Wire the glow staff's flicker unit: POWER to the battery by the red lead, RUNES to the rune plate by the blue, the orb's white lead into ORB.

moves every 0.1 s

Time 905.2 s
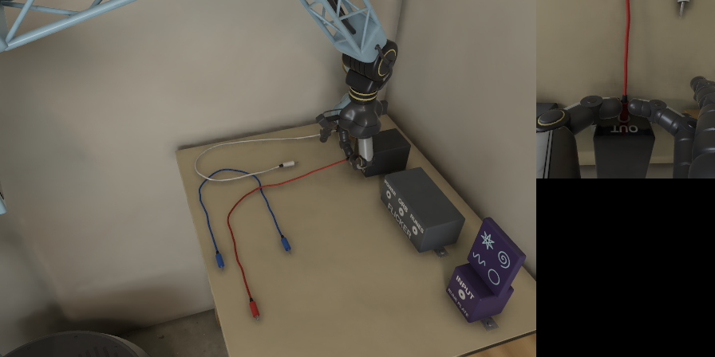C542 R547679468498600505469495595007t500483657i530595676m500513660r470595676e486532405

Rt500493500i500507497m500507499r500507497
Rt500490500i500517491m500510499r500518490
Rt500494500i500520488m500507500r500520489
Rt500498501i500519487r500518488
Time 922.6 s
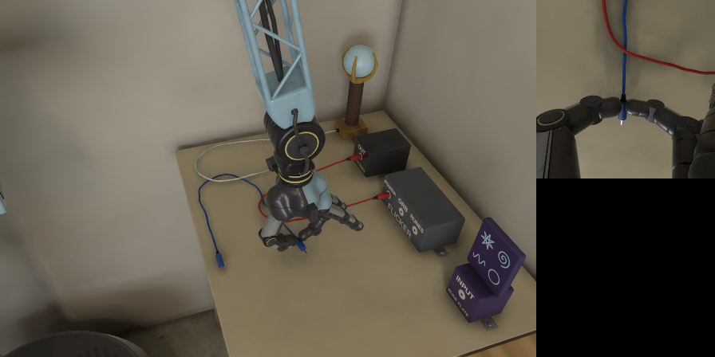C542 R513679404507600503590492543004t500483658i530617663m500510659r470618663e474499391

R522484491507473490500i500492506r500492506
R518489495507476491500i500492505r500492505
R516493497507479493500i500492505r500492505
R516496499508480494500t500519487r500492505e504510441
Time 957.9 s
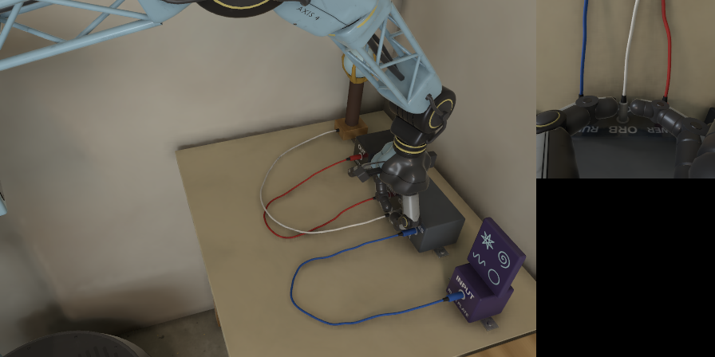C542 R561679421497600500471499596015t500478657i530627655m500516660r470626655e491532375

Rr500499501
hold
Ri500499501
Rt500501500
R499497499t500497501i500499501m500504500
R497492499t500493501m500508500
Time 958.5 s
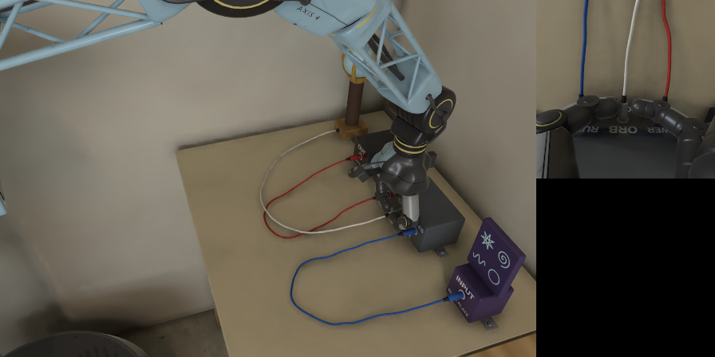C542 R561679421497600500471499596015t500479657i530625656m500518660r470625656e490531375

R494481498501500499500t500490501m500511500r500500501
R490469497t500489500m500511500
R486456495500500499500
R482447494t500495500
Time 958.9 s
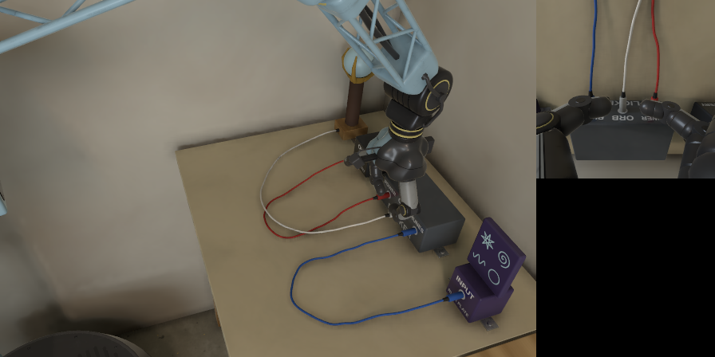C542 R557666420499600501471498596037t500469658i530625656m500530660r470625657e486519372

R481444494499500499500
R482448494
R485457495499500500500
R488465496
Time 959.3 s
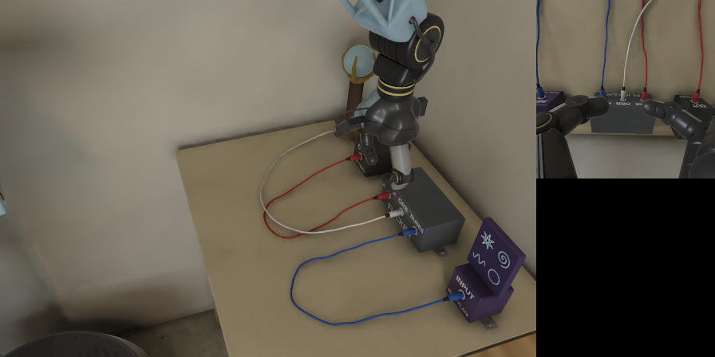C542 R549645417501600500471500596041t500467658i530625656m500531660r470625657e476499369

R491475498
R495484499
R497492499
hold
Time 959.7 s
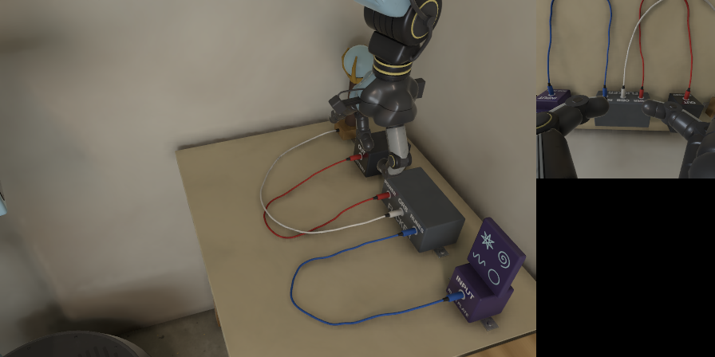C542 R547637417501600500471500596041t500467658i530625656m500531660r470625657e472493368

hold
hold
hold
hold
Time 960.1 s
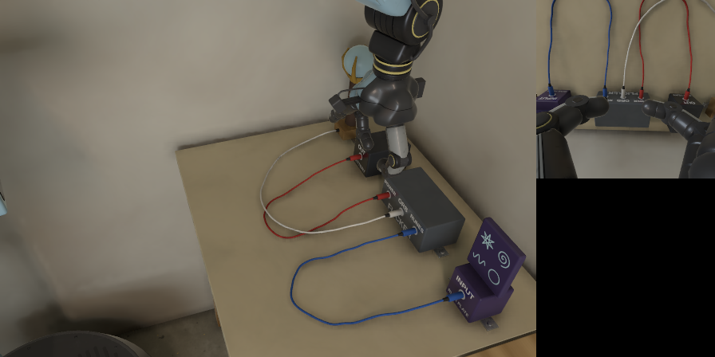C542 R547637417500600500471500596041t500467658i530625656m500531660r470625657e472494368

hold
hold
hold
hold
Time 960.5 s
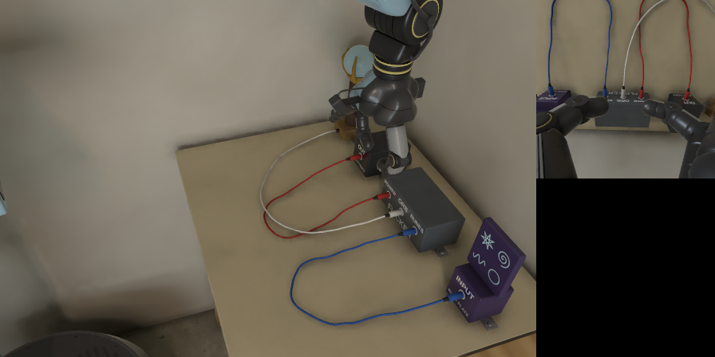C542 R547637417500600500471500596041t500467658i530625656m500531660r470625657e472494368

hold
hold
hold
hold
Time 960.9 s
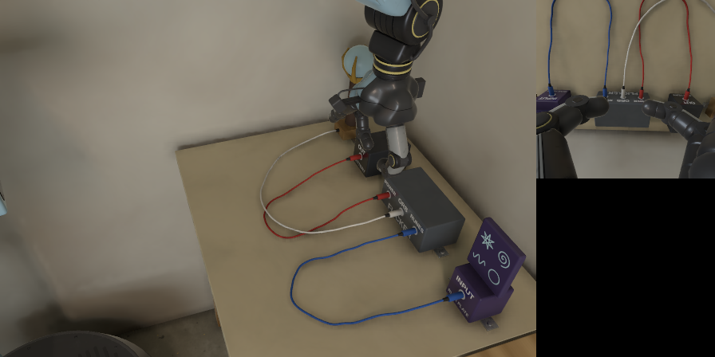C542 R547637417500600500471500596041t500467658i530625656m500531660r470625657e472494368

done
